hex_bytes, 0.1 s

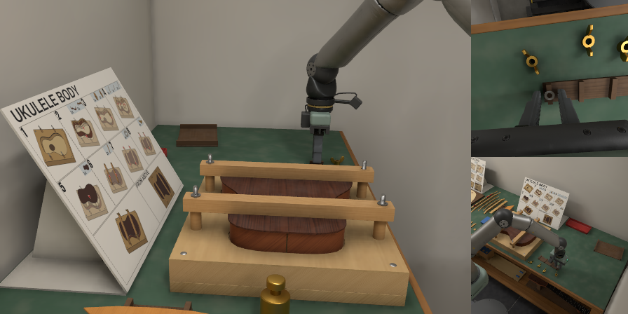R 214 372 1171, 0 100 0, -12 0 -99, 25. Base. Camera 398, 0 31 95, 100 -1 0

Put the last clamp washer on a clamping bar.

80A800809800800800E5F800800800
